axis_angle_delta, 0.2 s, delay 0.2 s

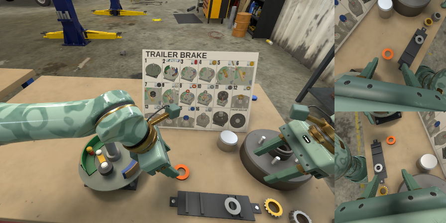R 325 -293 946, 15 53 -83, 96 -28 -1, 62. L 393 -68 930, 4 -46 -89, -100 -8 0, 65. Base. Head -12 42. Camera 182 -18 1299, 73 -15 -67, -21 -98 0

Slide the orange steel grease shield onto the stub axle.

right position: -7.0 -6.1 -3.7; rotation: 0.95 -0.28 0.13 4.0
left position: 1.2 -2.5 -5.6; rotation: -0.44 -0.09 -0.89 6.7
base: 0.0 0.0 0.0
head: 0.1 0.0
